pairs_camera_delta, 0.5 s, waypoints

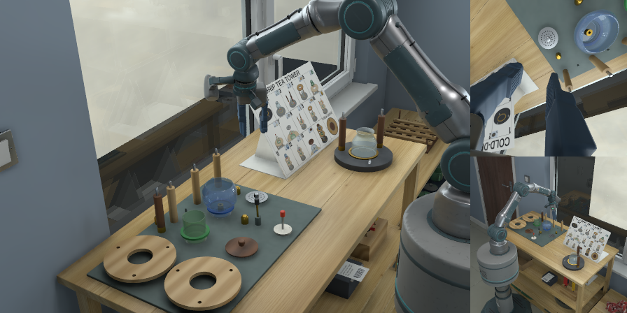R 32 -78 1690, 3 80 60, -99 10 -9, 42. Base. Camera 946, -4 -89 -46

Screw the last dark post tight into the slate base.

position x=-110 y=+46 z=-78 rotation rx=-0.2 ry=-47.9 rz=-23.0 | base forward=+0 left=+0 turn_left=+0.0
